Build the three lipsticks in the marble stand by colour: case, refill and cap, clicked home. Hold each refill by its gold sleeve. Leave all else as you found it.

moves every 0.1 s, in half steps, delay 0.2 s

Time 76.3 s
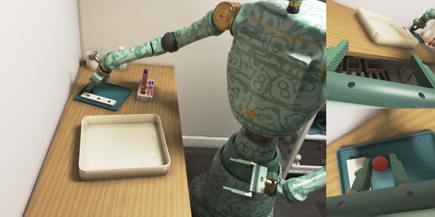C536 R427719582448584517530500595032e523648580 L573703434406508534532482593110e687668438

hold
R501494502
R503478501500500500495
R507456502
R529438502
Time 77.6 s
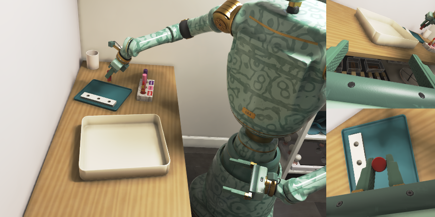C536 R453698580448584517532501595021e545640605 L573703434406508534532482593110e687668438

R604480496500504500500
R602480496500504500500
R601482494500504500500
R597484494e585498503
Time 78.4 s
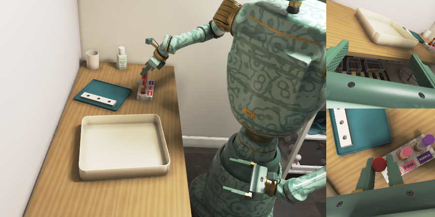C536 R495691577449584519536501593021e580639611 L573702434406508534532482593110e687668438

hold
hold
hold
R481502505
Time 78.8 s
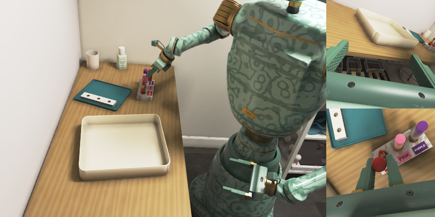C536 R500693577449584519537501593021e585639611 L573702434406508534532482593110e687668438

R462504513
R463512515
R474516510
R489522504
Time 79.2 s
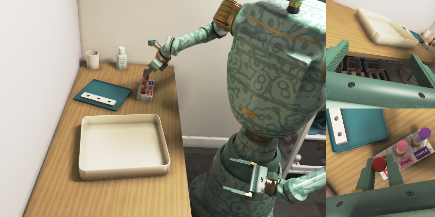C536 R495693578449584519537501593021e582639611 L573703434406508534532482593110e687668438

R498526501
R500532500
R500538500
R500540500e506520487
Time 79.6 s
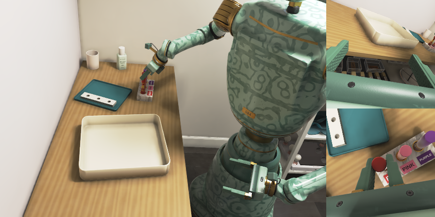C536 R493699579449584520537501593021e579640611 L573703434406508534532482593110e687668438

R502538499e504518488
R502532499e503514490
R503526501501500497500e498508494
R502526499
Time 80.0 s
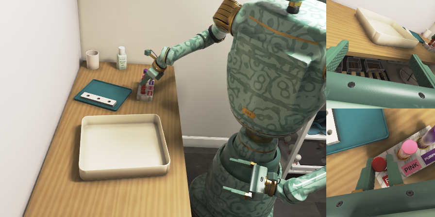C536 R493707579449584520537501593021e579644608 L573703434406508534532482593110e687668438

R503534501498500494500
R503534501
hold
R503532501
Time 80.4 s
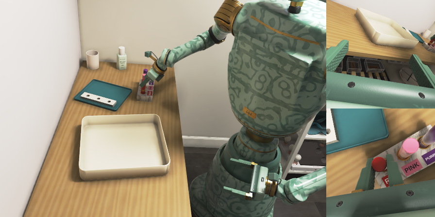C536 R493708579448583520536500593021e579645607 L574703434406507534532482593110e687668438

hold
R503530501
R501518502497502497500
R501506502497502499511
R501504502
hold
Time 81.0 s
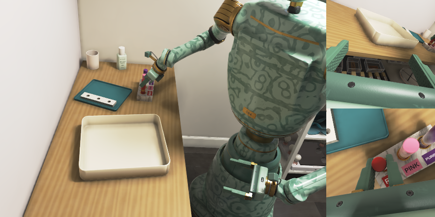C536 R493708579448583521537500593021e579645607 L573703434406507534532482593110e687668438

R500496500
hold
R500498500
hold
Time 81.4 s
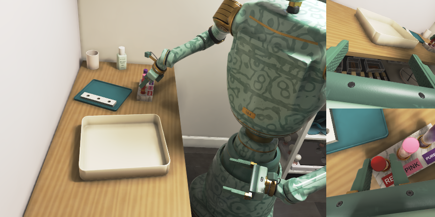C536 R493709579449584520537500593032e579645608 L573702434406508534532482593110e687668438

hold
hold
R500482500
R500460500
R502436499
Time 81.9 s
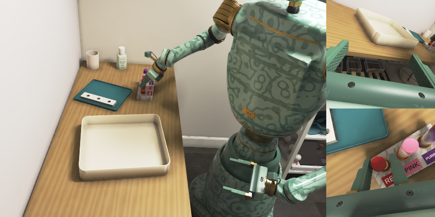C536 R493708579449584520537500593032e579645608 L573702434406508534532482593110e687668438

R506422498500500500536
R519426493
R532442487500500500540e522486506
R534468489500500500522e525496499
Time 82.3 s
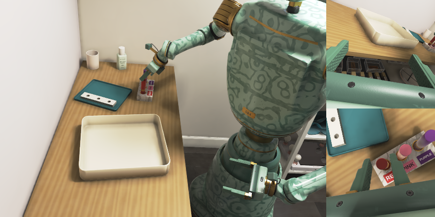C536 R493696579449584520537501593047e579640611 L573702434406508534532482593110e687668438

R529492491
R515502494
hold
hold
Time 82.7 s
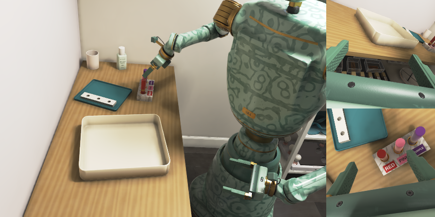C536 R500688577449584520537501593090e584638611 L573702434406508534532482593110e687668438

hold
hold
hold
hold
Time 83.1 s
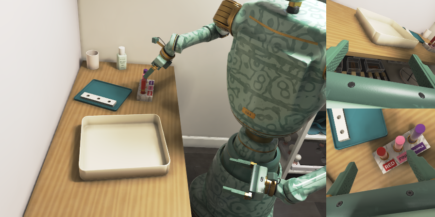C536 R500689576449584520537501593090e585638611 L573702434406508534532482593110e687668438

hold
hold
hold
hold
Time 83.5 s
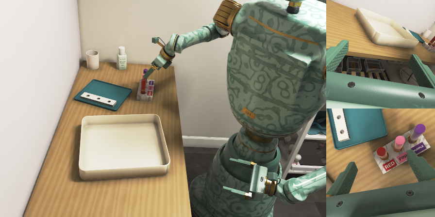C536 R500689576449584520537501593090e585638611 L573702434406508534532482593110e687668438

done
